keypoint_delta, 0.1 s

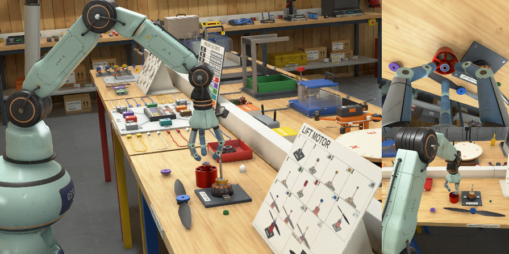R 11 562 1839, 0 100 0, 15 0 -99, 42, tips 0 -29 146, 25 15 147, -25 14 146. Base. Camera 662, -2 25 97, 100 6 0

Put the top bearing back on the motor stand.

R500516500502500484497500516t500504499i495497498m505497498
